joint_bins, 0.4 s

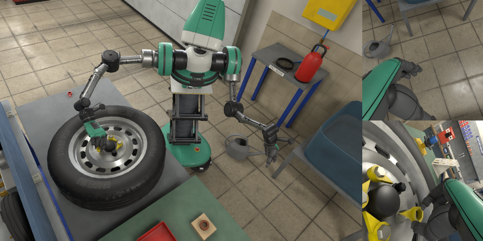R joints -54 101 54 69 144 -48 -89, 577 -525 220, 44 -7 -90, 61 76 24, 13, tips 16 26 125, 15 62 126, 7 45 62, -10 43 55, -23 42 50. L joints 52 -1 15 78 -31 -108 115, 618 371 132, 55 -10 -83, 55 -70 45, 96, tips 15 12 123, 21 -106 124, 4 -106 125, -13 -107 122, -28 -104 102. Torso joints 241. Base. Camera 1251 -294 1185, -66 14 -74, 8 99 11

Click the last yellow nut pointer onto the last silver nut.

118 152 130 96 137 87 87 0 128 126 129 128 130 129 128 128 128 128 128 128 128 128 128 128 128 128 128 128 128 128 255 128 128 128 128 128 128 128 128 128 128 128 128 128 128 128 128 128 128 128
